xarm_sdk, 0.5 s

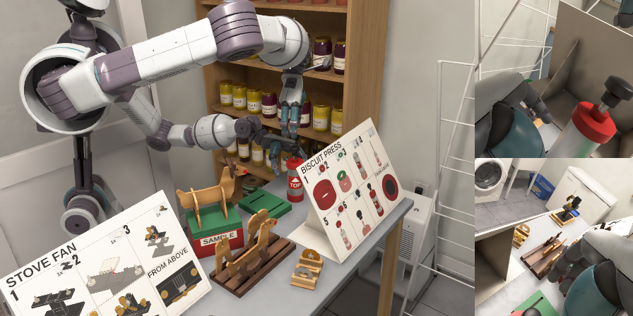R 651 -118 275, -1 -2 -100, -51 -86 2, 61, tips 21 16 153, 34 100 155, 9 94 155. L 651 -74 91, 0 -84 -54, -100 1 -1, 53, tips 21 -9 153, 21 -110 155, 9 -54 91. Base. Camera 333 -1319 840, 9 88 -47, 99 -15 -8
right.set_servo_cartesian([650.5, -118.0, 275.5, 178.7, 0.1, -30.7])
right.set_gripper_position(435)
right.move_thumb(21.2, 15.6, 152.9)
right.move_index(33.8, 100.1, 154.7)
right.move_middle(8.8, 93.8, 154.6)
left.set_servo_cartesian([651.3, -74.4, 90.5, -178.8, -57.4, -91.7])
left.set_gripper_position(376)
left.move_thumb(21.5, -8.7, 153.3)
left.move_index(21.3, -109.6, 154.8)
left.move_middle(8.7, -54.1, 90.8)
base.move(0.0, 0.0, 0.0)

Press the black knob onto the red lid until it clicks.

right.set_servo_cartesian([651.1, -118.0, 290.3, 178.5, 0.3, -30.7])
right.set_gripper_position(518)
right.move_thumb(21.3, 12.2, 152.9)
right.move_index(33.8, 106.0, 154.7)
right.move_middle(8.8, 102.8, 154.6)
left.set_servo_cartesian([652.1, -38.2, 111.9, -178.7, -57.5, -91.8])
left.set_gripper_position(382)
left.move_thumb(21.4, -7.4, 153.3)
left.move_index(21.3, -108.6, 154.7)
left.move_middle(8.7, -54.0, 92.8)
base.move(0.0, 0.2, 0.0)
